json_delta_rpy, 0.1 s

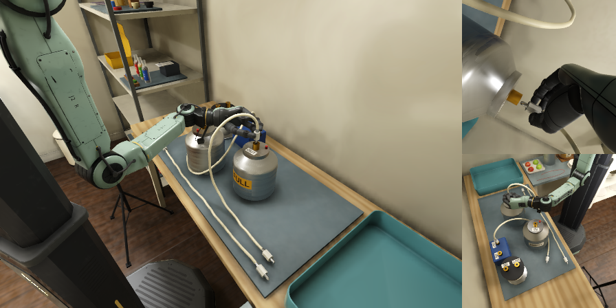R 452 -316 279, -34 -94 -10, 94 -34 1, 16, tips 19 35 148, 31 70 150, 8 70 150, -14 51 67. Base. Camera -218 -505 712, 73 31 -61, 38 -92 -2

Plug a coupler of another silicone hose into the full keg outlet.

{"arm": {"grip": 0.01}}
